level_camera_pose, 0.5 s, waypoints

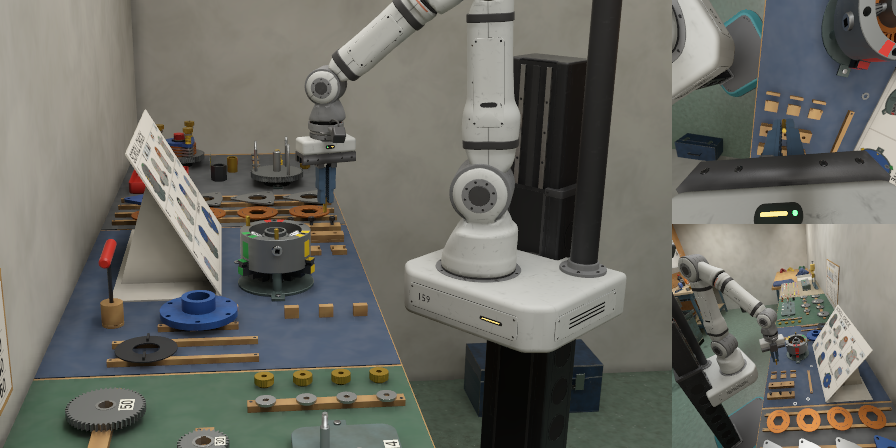R -17 494 1798, 0 100 1, -93 0 -37, 6. Base. Camera 611, 0 29 96, 100 -1 0
R496624699500600501407500463006 B500500500

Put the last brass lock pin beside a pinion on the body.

R487615669500600499428500430000
